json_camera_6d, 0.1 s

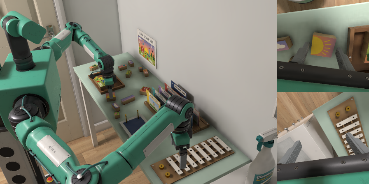R 144 222 1047, 6 82 57, -15 -55 82, 110. L -166 7 1714, 6 82 57, -18 -55 82, 65. Base. Camera 1004, -6 -82 -57
{"right": {"position": [0.144, 0.222, 1.047], "rotation": [-0.987, 0.134, -0.092, -0.152, -0.553, 0.819], "gripper": 0.110}, "left": {"position": [-0.166, 0.007, 1.714], "rotation": [-0.982, 0.153, -0.112, -0.179, -0.549, 0.816], "gripper": 0.065}, "base": [0.000, 0.000, 0.000]}

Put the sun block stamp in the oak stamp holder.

{"right": {"position": [0.145, 0.222, 1.047], "rotation": [-0.987, 0.134, -0.092, -0.152, -0.553, 0.820], "gripper": 0.110}, "left": {"position": [-0.165, 0.012, 1.718], "rotation": [-0.982, 0.156, -0.110, -0.179, -0.543, 0.820], "gripper": 0.047}, "base": [0.000, 0.000, 0.000]}
